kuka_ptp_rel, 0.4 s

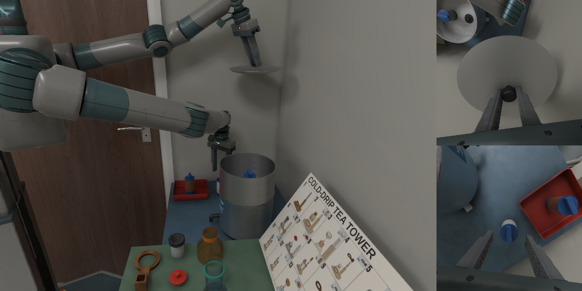R joints 70 0 -91 49 -105 76 -153, 708 23 69, 0 0 -100, -41 91 0, 69. L joints 97 -9 -45 37 42 -101 31, 843 -22 559, 40 -2 -92, 5 100 0, 29. Torso joints 813. Base. Camera 196 -942 659, 42 82 -39, 89 -46 0

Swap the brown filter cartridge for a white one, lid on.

R: PTP_REL {A1 -1.89, A2 -2.28, A3 -0.32, A4 -6.18, A5 -0.10, A6 -2.34, A7 -3.50}
R: GRIP(60.3)
L: GRIP(1.0)
